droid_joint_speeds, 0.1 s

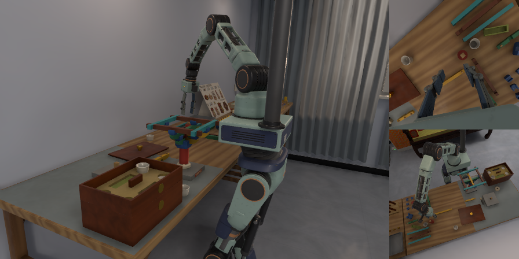R joints 36 47 -4 80 7 47 -22, 517 -379 966, 11 -4 -99, -36 -93 0, 59. Torso joints 429. Base. Camera -245 1054 1273, 43 -87 -25, -89 -45 3

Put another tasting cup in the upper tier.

[0.29, 0.57, 0.07, -0.90, -0.02, 0.30, -0.38, 0.57, 0.000, 0.000, 0.000, 0.00]
